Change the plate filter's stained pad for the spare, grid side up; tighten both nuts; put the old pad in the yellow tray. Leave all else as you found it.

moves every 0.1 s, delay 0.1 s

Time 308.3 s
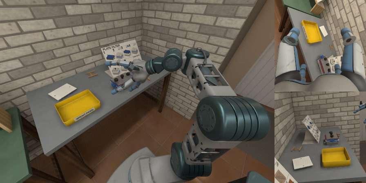C541 R481576363418550527522484596160t500407658i593500658m500593658r407500658e552551286

hold
R500497500
R500491500e500491500
R500483500e500482500
R500476500e500478500
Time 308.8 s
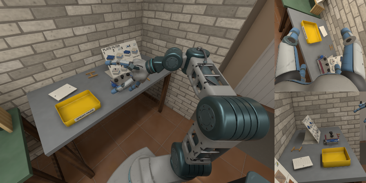C541 R481576363418550527522484596160t500407658i593500658m500593658r407500658e552552286

R500474500e500479501
R500476500e500479501
R500479500e500479500
R500480500e500479500
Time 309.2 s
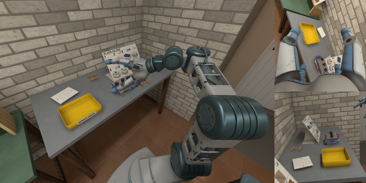C541 R481574363418550527522484596160t500407658i593500658m500593658r407500658e552552287

R500481500e500479500
R500485500e500479498
Re500487498
hold
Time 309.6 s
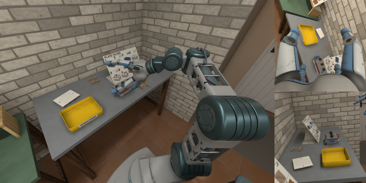C541 R481576363418550527522484596160t500407658i593500658m500593658r407500658e552552286

hold
hold
hold
B501500500
B507500500
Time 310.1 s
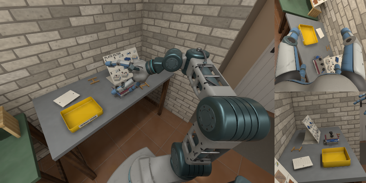C541 R481576363418550527522484596160t500407658i593500658m500593658r407500658e552551286

B518500500
B531500501
B543500501
B552500501
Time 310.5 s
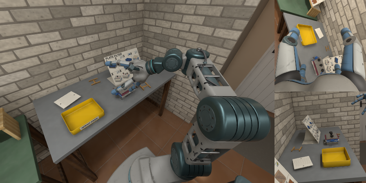C541 R481576363418550527522484596160t500407658i593500658m500593658r407500658e551551286

B558500501
R499500501 B560500501
B560500501
B557500501
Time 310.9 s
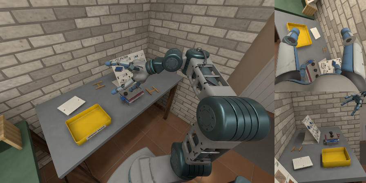C541 R481576363418550527522484596160t500407658i593500658m500593658r407500658e552551286

B551500501
B542500500
B530500500
B517500500
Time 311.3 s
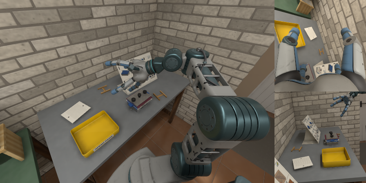C542 R481577363418550527522484596160t500407658i593500658m500593658r407500658e552551286

hold
hold
hold
hold
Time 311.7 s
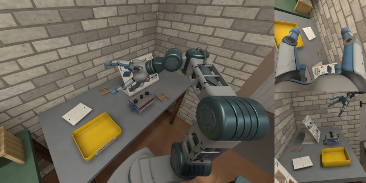C541 R481576363418550527522484596160t500407658i593500658m500593658r407500658e552551286

R502508504497503500500t500503500i497500500m500497500r503500500
R505516508493506500500t500512500i488500500m500488500r512500500
R507525514490512496500
R509531518489517492500t500511500i489500500m500489500r511500500
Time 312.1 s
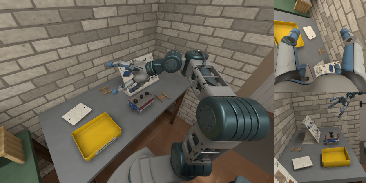C541 R482580365419551528526489596160t500411658i590500658m500590658r410500658e552551287

R509533518491521488500t500511499i490500499m500490499r510500499
R510532519494523485500t500511500i489500500m500489500r511500500
R509531518496524484500t500511500i489500500m500489500r511500500
R509530517497525485500t500512500i489500500m500489500r511500500
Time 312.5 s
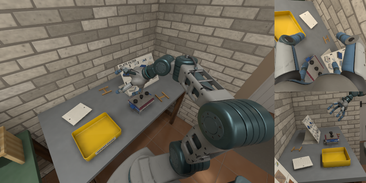C541 R486594373438567541551495586130t500426657i575500658m500575658r425500658e552551283

R511531517498526489500t500512500i489500500m500489500r511500500
R512532519498527494500t500511500i489500500m500489500r511500500e499498518
R512532519495526500500t500512500i489500500m500489500r511500500
R511531518490523505500t500512500i489500500m500489500r511500500
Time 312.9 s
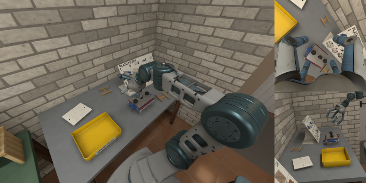C541 R491608381467577555577489562103t500440658i563500658m500563658r437500658e555551288

R509528518485520506500t500512500i488500500m500488500r512500500
R507524516480518503500t500512500i488500500m500488500r512500500
R505520513478517500500t500512500i488500500m500488500r512500500
R505519512477517497500t500506500i487500500m500487500r513500500
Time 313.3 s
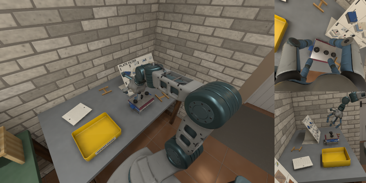C541 R495620389478586546593505536076t500455658i550500658m500550658r450500658e547551299

R504519511477518496500t500506500i489500500m500489500r507500500
R503518510478518495500i494500500m500494500r506500500
R502518508480520494500t500504499i495500499m500495499r505500499
R502519506482521494500t500509497i487500496m500487496r515500496
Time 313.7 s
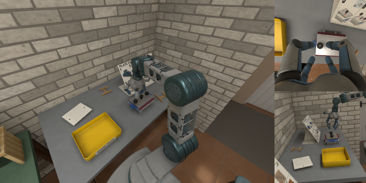C541 R497628392491598518599507508054t500464658i537500658m500537658r461500658e537553318

R501516504488518496500t500499500i499500500m500499500r502500500
R500512502494513498500t500498500i501500500m500501500
R500506500498507499500t500498502i503500502m500503502r497500502
Ri501500501m500501501
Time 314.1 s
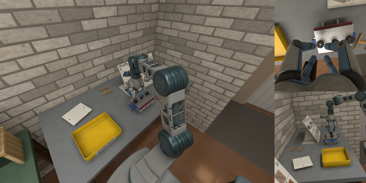C541 R498635394499600500598501481047t500466657i533500657m500533657r467500657e530557330

hold
R500499500501500500500
hold
hold
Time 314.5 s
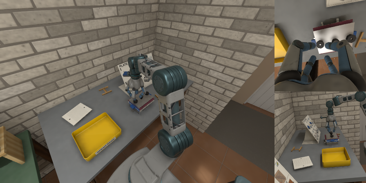C541 R498636394500600500598500479048t500467658i534500658m500534658r467500658e530557331

hold
R500509500500505500500
R499517500500511500500
R499520501500513500500
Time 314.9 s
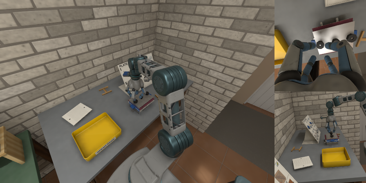C541 R498638394500600500596500474048t500467658i534500658m500534658r467500658e530557331

R499519501500512500500
R499517500500507500500e499507504
R500515500
R501513499
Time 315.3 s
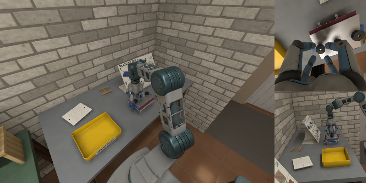C541 R497646394500600500592500461048t500467658i534500658m500534658r467500658e529559333

R500512500
R499507500
R500502500
hold
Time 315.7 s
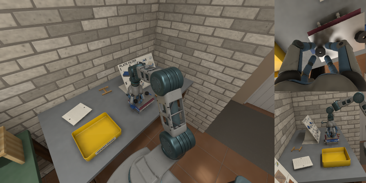C541 R497650394500600500592500461048t500467658i534500658m500534658r467500658e529560334

Rt500507500i493500500m500493500r507500500
R500500500t500504499i495500499m500495499r505500499
Rt500513495i482500493m500482493r519500493
Rt500506500i495500500m500495500r506500500
Rt500500501i500500501r503500501
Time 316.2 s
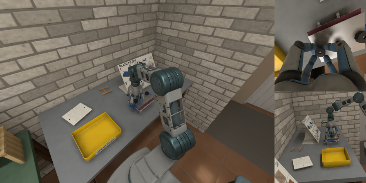C541 R498650394500600500592500461035t500473657i527500656m500527656r473500657e529560334

R500500500t500505498i490500496m500492497r509500496
Rt500516491i474500486m500475486r525500486
Rt500525484i461500474m500463474r537500474
Rt500524486m500464476
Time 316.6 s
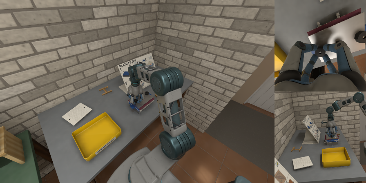C541 R498650394500600500592500461030t500475656i525500656m500524656r476500656e529560334

hold
Ri464500476
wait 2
R500499500500475500500
R500499500500450500500
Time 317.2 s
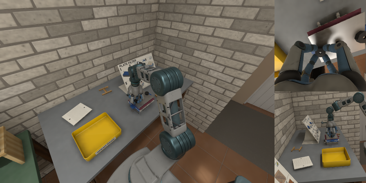C541 R498650394500600500592500461028t500476655i524500656m500523656r477500656e529560334

R500499500500441500500
R500499500500440500500
R500499500500440500500
R500499500500440500500e501503500
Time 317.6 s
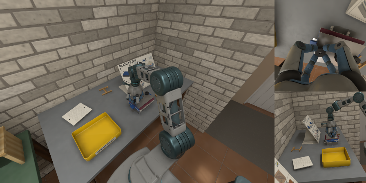C541 R498650394500600500592500539028t500476655i524500656m500523656r477500656e528560334

R499499500499440500500
R499499499499440500500
R499499499500440500500
R499499499500440500500
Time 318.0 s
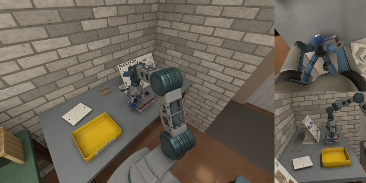C541 R498650394500600500528500596028t500476655i524500656m500523656r477500656e529560334

R499499499500439500500e500503501
R499499499499439500500
R500499498500440500500
R500499498500440499500
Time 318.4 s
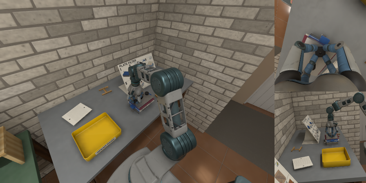C541 R497650395500600500442500582028t500476655i524500656m500523656r477500656e529561334

R500499498500440499500
R500499498499440499500e500504500
R500499498500440500500
R500499498500440500500t500522488
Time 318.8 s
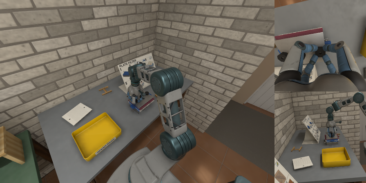C542 R498650394500600500400500506028t500476655i524500656m500523656r477500656e529561334

R500499498500440499500
R500499498500440499500
R501499499500440500500
R501499499500440500500t500517491i472500483m501472483r528500483e502502498
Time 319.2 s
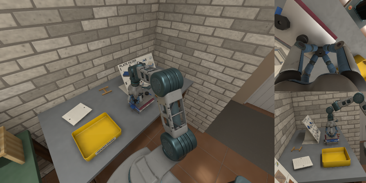C541 R497650394500600500433500426028t500476655i524500656m500523656r477500656e529561334

R501499499500440500500t500506498i490500496m500490496r510500496
R501499499500444500500t500499500i501500500m500501500r499500500
R501500499500465500500t500497500i503500500m500503500r497500500
R501500499501487500500t500496500i504500500m500504500r496500500
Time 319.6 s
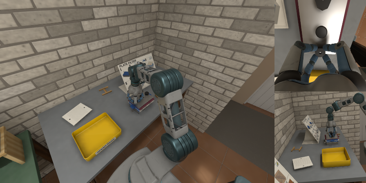C541 R497650394500600499513499401031t500475656i525500656m500524656r476500656e529562334

hold
hold
hold
Rt500498500i502500500m500503500r496500500
R499499501500504500500t500497501i503500501m500504501
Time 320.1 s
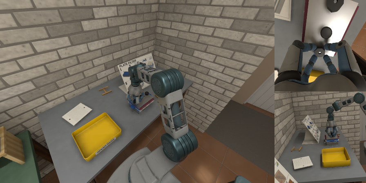C541 R498650394500600500525500403038t500471656i529500656m500528656r472500656e529561333

R499498501500525500500t500497501i503500501m500504501r496500501
R500498500500548500500i503500501m500503501r497500501
R500498499500558500500t500498501e501502498
R500499500499560500500m500502500
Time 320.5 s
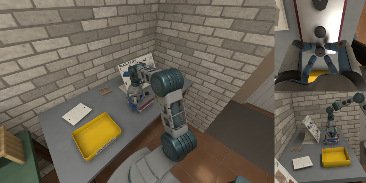C541 R497650394500600500489500401045t500468657i532500657m500532657r468500657e529561333

R500500500499560500500
R500501500500560500500m500501500
R500500500500560500500
R500499500500560500500
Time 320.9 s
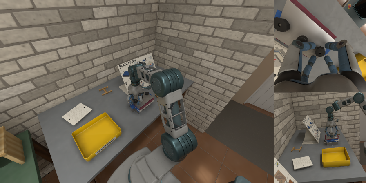C541 R498649394500600500416500446048t500466658i533500657m500533657r467500657e529561333

R500500500500560500500e500502500
R500500500500560500500
R500500499500560500500
R500500500500560501500
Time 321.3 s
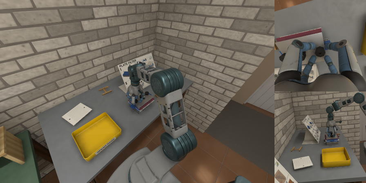C541 R498649394501600500405500533048t500466658i533500657m500533657r467500657e529561334

R500500500500560501500
R500499500500560500500e500503501
R500500500500560500500
R500500500500560501500
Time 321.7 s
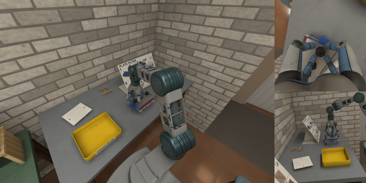C541 R498649394500600500466500594048t500466658i533500657m500533657r467500657e529561333

R500500500500560501500
R500500500500561500500
R500500500500560500500
R500500501500560500500
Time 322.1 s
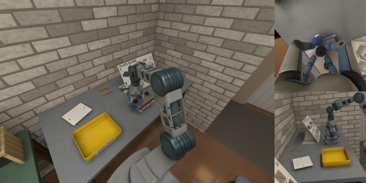C541 R497649394500600500553500585048t500466658i533500657m500533657r467500657e529560334

R500500500500560500500e500501500
R500500500500560500500
R500501499500560501500
R499503500500558501500t500506500i495500500m500495500r506500500
